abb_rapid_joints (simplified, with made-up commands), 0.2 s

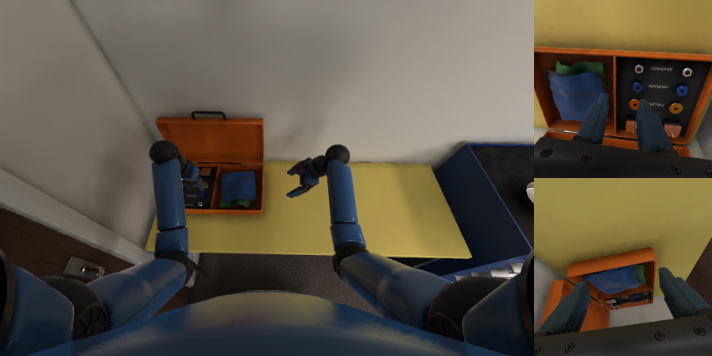R joints 1 16 86 36 -98 -81, 546 -94 151, 4 58 -81, -100 7 0, 91. L joints 10 14 100 8 -110 -17, 523 266 170, 10 -12 -99, 18 98 -10, 38. Torso joints 774. Base. Head 0 57. Camera 100 0 887, 54 0 -84, 0 -100 0
T_ROB_R: MoveAbsJ [1.0,16.5,85.8,35.9,-98.2,-80.5], v10, fine, tool0;
T_ROB_R: g_MoveTo 91.0;
T_ROB_L: MoveAbsJ [10.4,14.0,100.1,8.4,-109.7,-17.4], v10, fine, tool0;
T_ROB_L: g_MoveTo 38.1;
Set_torso [774.4];
Set_base [0.0,0.0,0.0];
Set_head [0.0,57.4];

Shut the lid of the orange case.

T_ROB_R: MoveAbsJ [0.9,16.4,85.9,35.8,-98.2,-80.5], v10, fine, tool0;
T_ROB_L: MoveAbsJ [8.9,13.2,104.0,6.1,-108.0,-23.3], v100, fine, tool0;
Set_base [0.1,-0.1,0.0];
